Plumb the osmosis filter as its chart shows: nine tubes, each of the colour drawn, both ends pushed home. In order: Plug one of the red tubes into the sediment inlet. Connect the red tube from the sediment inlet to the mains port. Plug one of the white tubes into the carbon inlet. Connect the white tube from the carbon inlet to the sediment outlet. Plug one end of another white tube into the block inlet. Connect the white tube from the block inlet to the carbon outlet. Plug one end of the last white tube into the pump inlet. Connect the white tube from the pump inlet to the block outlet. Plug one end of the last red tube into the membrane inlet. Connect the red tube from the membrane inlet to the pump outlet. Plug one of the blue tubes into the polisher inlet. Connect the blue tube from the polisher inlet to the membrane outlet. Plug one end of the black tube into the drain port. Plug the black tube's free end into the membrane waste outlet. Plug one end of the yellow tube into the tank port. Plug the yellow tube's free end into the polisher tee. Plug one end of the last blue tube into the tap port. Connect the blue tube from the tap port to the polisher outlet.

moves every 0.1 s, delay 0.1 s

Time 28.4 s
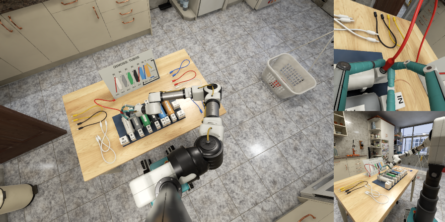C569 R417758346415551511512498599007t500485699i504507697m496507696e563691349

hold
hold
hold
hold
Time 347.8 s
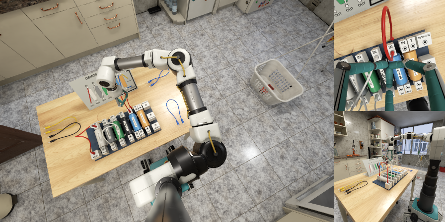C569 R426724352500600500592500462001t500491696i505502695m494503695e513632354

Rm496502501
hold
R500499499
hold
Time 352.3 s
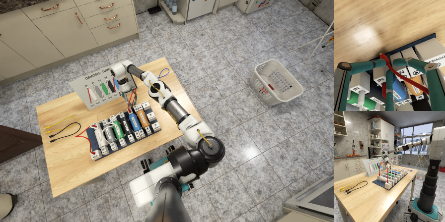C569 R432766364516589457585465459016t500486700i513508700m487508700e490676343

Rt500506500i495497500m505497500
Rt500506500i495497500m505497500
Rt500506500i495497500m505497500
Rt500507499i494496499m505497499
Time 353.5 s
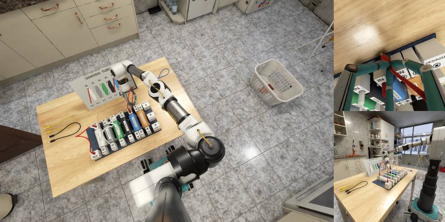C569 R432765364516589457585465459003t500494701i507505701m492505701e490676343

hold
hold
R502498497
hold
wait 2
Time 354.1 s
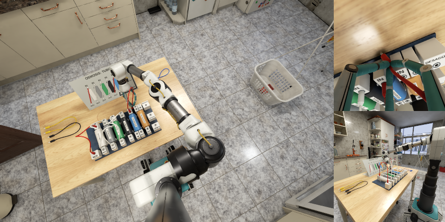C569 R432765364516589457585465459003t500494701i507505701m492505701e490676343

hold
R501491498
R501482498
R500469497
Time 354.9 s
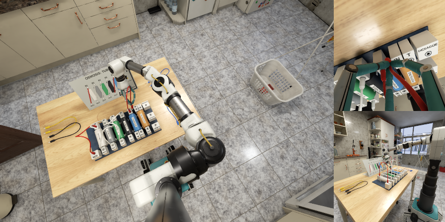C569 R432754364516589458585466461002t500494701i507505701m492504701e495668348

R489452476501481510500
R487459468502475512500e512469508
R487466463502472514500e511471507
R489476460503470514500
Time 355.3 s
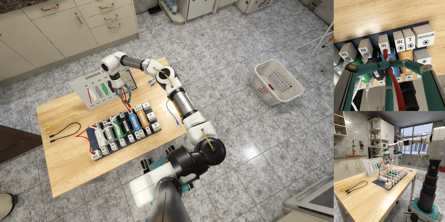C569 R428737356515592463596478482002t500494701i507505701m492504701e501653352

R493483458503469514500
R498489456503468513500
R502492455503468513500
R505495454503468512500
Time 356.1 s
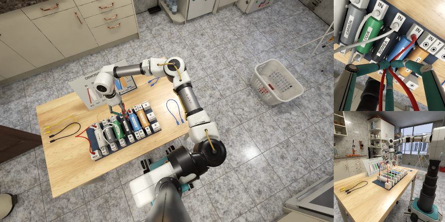C569 R429732329508598481585503553003t500496701i508506701m493506701e510645354

R514498450504467508500
R514499449504466507500
R513502450504466506500e496493498
R511507451504466505500e489497496
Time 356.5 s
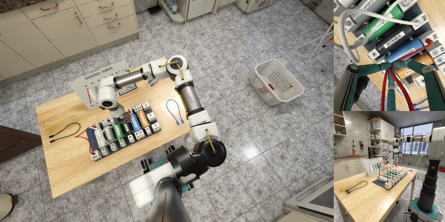C569 R432733318505599489562505578005t500500699i510511702m495511701e511643354

R510511450504468504500
R508514453503471503500
R506516458502476502500i468469485m519470486
R504515466501483501500t500505497
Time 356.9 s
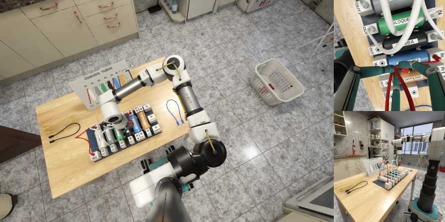C569 R435737307501600499529501596023t500509695i513521703m499521702e507642351

R502512473499490501500
R501506478498495500500
hold
Rt500501500
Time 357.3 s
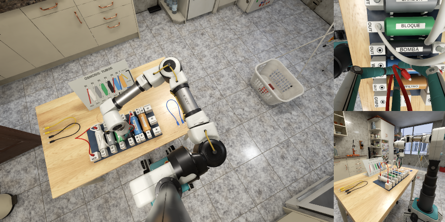C569 R436743303499600502514498599026t500513693i513521703m498522702e504644350

hold
hold
hold
R501497484
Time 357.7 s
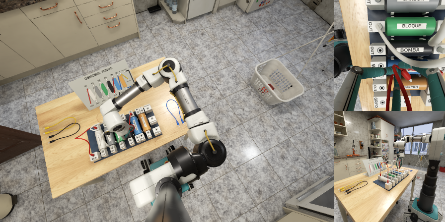C569 R436743302500600503514497599027t500513693i513521703m498522702e503644350

R500496490
R500494497
R499493506
R499492514
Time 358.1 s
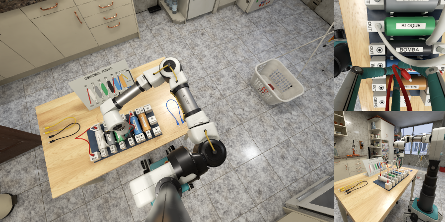C569 R436743304500600502514498599024t500513693i512519703m498520702e504644351

R499490521t500502499
R499488527
R498486533
R498484537
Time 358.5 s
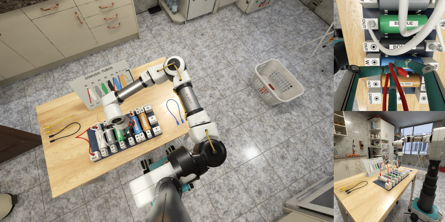C569 R436740312500600500513500599010t500507695i511511704m496511702e509644355

R499481539
R499479538500500500500e518489504
R499479535e516490503
R499481530501500500500
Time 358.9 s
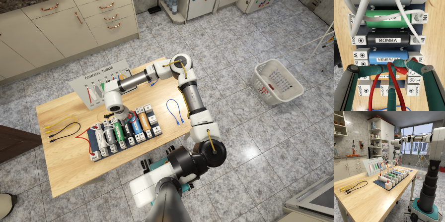C569 R436735325500600499513501599007t500506695i511510704m496510701e516642357

R499486522
R499490515
R499494507
R499496503
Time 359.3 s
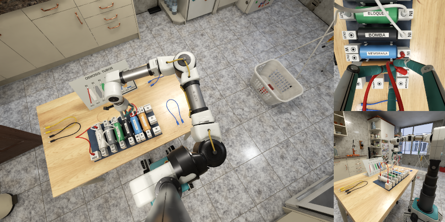C569 R435730334500600500513500599007t500505695i511510704m496510701e519640357

hold
hold
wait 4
R499499499
hold
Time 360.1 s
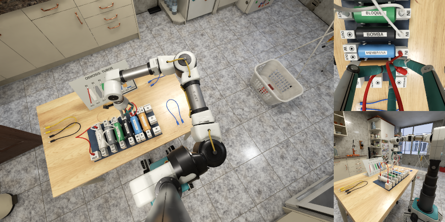C569 R435730335500600500513500599007t500505695i511510704m496510701e519640357

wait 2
R497500507500502500500
R494501517500504500500
R491502529500507500500
R489503536500510500500
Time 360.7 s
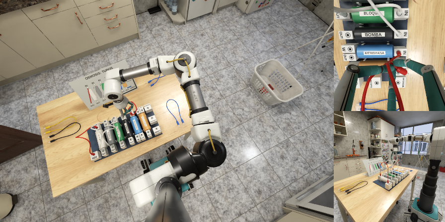C569 R434730338500600500515500599007t500505695i511510704m496510701e519641357

R486505538500515500500
R483508538499519501500
R479511536498524502500
R476514534497528502500
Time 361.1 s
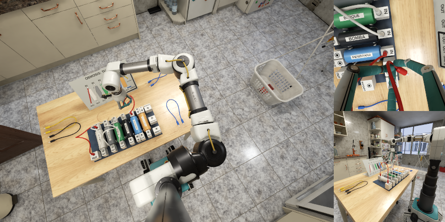C569 R430732350500600499530501595007t500505695i511510704m496510701e517643357

R474517530497531503500
R471519525496532504500
R470522518496531505500
R470524511496530506500
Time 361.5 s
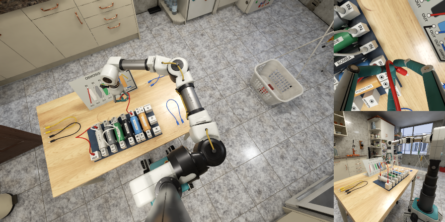C569 R420738362495600495564507577007t500505695i511509704m496510701e510651356

R469527502496528506500
R469529494496526507500e486522494
R469530490496524508500e488522495
R470531488496522508500
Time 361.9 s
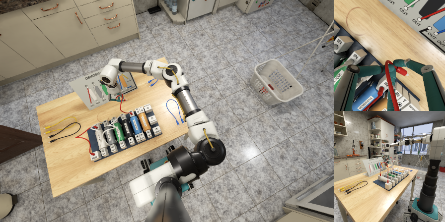C569 R411747363488599492582515555007t500505695i511509704m496510701e506657354

R475530490497519507500
R480528491497514506500
R487526494499509504500
R493524496499505502500
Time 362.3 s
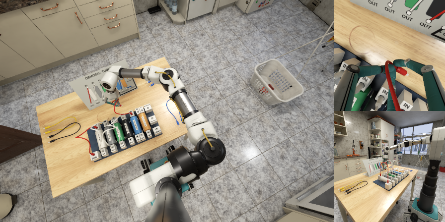C569 R401756359478597492591523534007t500505695i511509704m496510701e503664352

R497521498
R499518498
R499513499
R500509498
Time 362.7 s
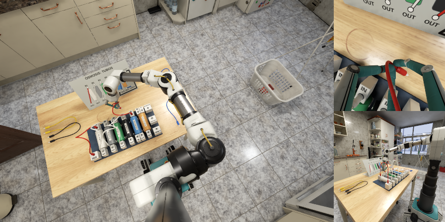C569 R399764359476597492592525530007t500505695i511509704m496510701e502669351

hold
R500501499
hold
hold
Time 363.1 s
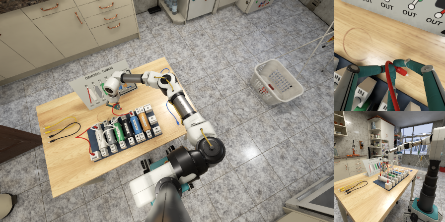C569 R399767359476597492592525530007t500505695i511509704m496510701e501670350

hold
Ri471480484m521481487
Rt500501500i479485488m514486491
Rt500486503i494493493m499494496
Rt500476504i505500495m489501498
Rt500476505i506503497m486503499
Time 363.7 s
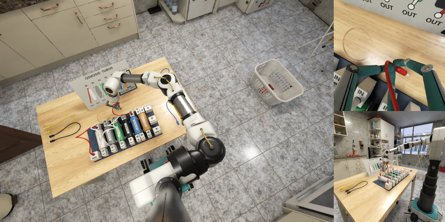C569 R399767359476597492592525530000t500499696i508504700m495506700e501670350

Rt500484502m489505501
R500500499t500494501
Rt500500499m499500500
Rt500502500
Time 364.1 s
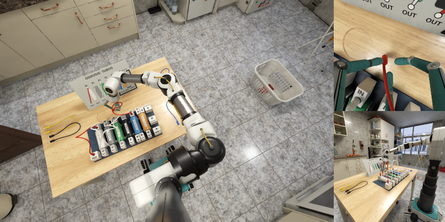C569 R399767359476597492592525530028t500478700i517510700m483510699e501670350

hold
Rt500501500
R500500498
hold
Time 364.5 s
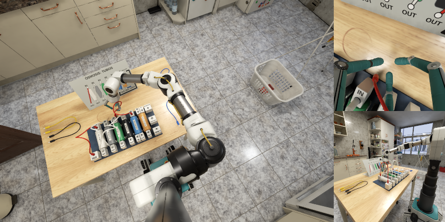C569 R399767359476597492592525530027t500480699i517510700m483510699e501670350

R499501499
R498500499
R497500500
R496498500
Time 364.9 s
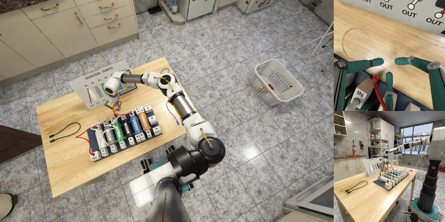C569 R399767359476597492592525530027t500480699i517510700m482510699e501671350

R493495501
R489490503
R485486505
R482483506
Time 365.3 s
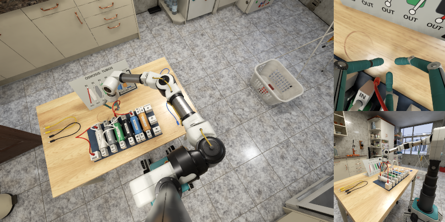C569 R397766360476597492592525530027t500480699i517510700m482510699e499671349

R484484506
R487486504
R492491502
hold
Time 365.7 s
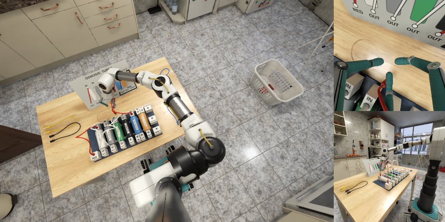C569 R392761362476597492592525530027t500480699i517510700m482510699e493669347

hold
R500498499
hold
hold
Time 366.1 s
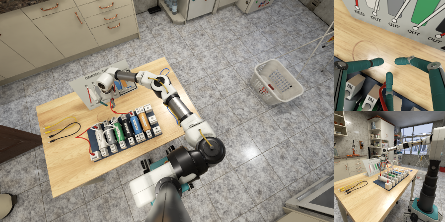C569 R391760363476597492592525530027t500480699i517510700m482510699e493669346

hold
hold
hold
hold
R500492501
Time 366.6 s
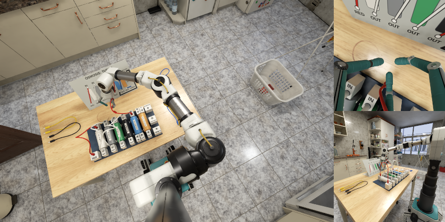C569 R391760363476597492592525530027t500480699i517510700m482510699e493669346

R500484504
R500474507
R500469508
R501465508
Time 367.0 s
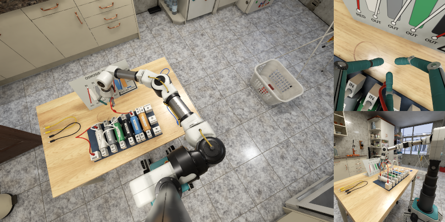C569 R391756364476597492592525530027t500480699i517510700m482510699e493667347

R502464507
R505463504
R509462501
R513462496m501500500
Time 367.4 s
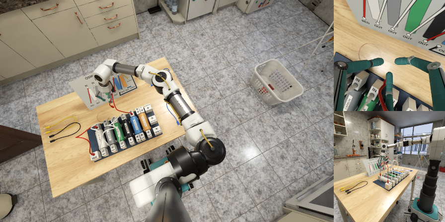C569 R392745367476597492592525530027t500480699i517510700m482510699e495661349

R516461493
R516461492
R514460493
R509461496500500500500
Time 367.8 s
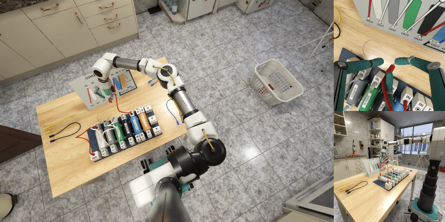C569 R397732366476597492592526530026t500480699i517510700m483510699e502653352

R504463499
R501470500
R499477500
R499486499
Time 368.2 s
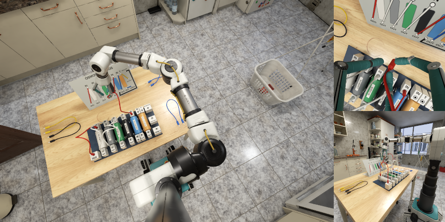C569 R399720365475597492592526530026t500480699i517510700m483510699e505646353

Rm499499500
hold
hold
hold
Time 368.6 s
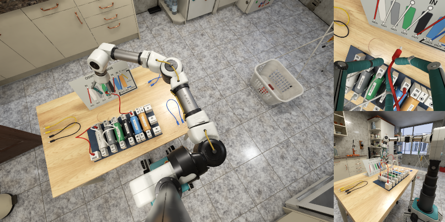C569 R399717365476597492592526530027t500480699i517510700m482509699e504645353

hold
Rm500501500
hold
hold
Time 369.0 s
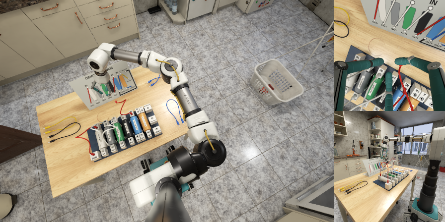C569 R399717365476597492592526530027t500480699i517510700m482509699e504645353

hold
hold
hold
hold
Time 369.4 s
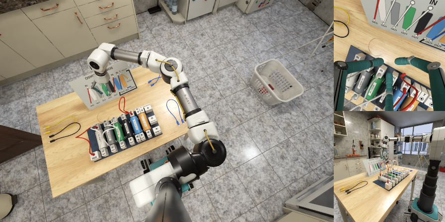C569 R399717365476597492592526530027t500480699i517510700m482510700e504645353

hold
hold
hold
hold
